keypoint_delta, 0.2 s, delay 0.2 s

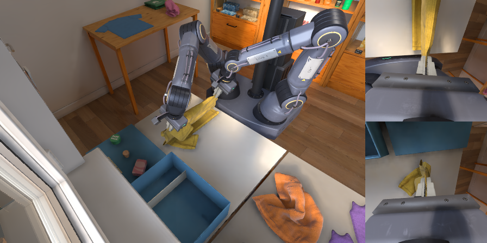R -93 681 617, -24 94 25, -65 -35 68, 4. L 124 679 819, -23 94 24, -65 -34 68, 4. Base. Camera 814, -4 72 69, 100 6 0

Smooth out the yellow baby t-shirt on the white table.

R515511483488493514495494508 L516511483493494507487494514 B500500500
